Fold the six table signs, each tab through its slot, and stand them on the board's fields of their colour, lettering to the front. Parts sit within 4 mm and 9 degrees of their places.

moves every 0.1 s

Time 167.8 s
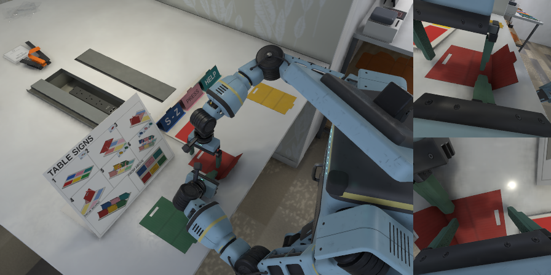C550 R498783455503600498415503553110e554697496 L506783440546546576585502447000e534761343

R499514501 L501520497
R508506495
R516504490
R514503491
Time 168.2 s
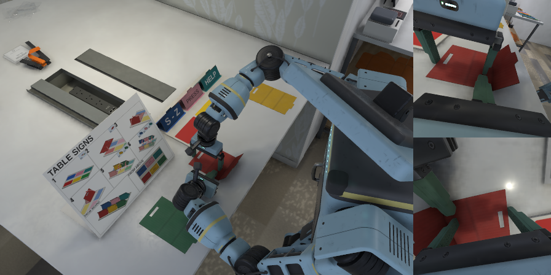C550 R500786454501600500416501554110e554698497 L506783441546546576585501447000e534761343

R509502493
R506496494
R506487494
R510472491496499495500e503485503
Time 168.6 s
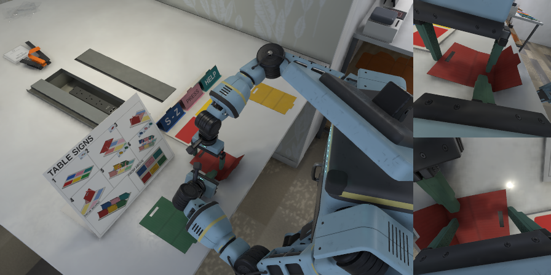C550 R501782453501600499416502554110e555697498 L506783441546546576585501447000e534761343

R516463487494498491500e505481504
R523465483494498491500
R526475482496499493500
R524494488498502497500 L502517496
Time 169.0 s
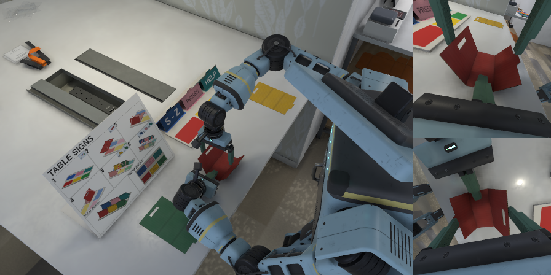C550 R510769447510599494416512553110e557689500 L506783440546546576585501447000e534761343

R518509495499504500500 L501514497
R510511500 L501513498
hold
R500500500500500499500
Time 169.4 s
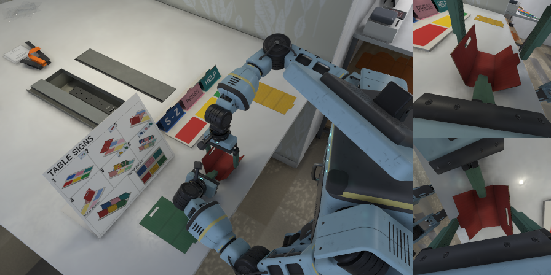C550 R514772447510599493418512556110e559690502 L506783440546547575585501447000e534761343

hold
hold
R499502500
hold
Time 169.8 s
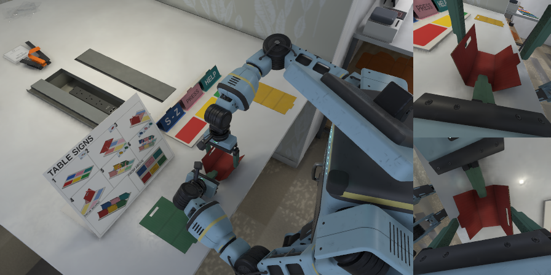C550 R514772446510599493418512556110e559690502 L506783440546548575585501447000e534761343

hold
hold
hold
hold
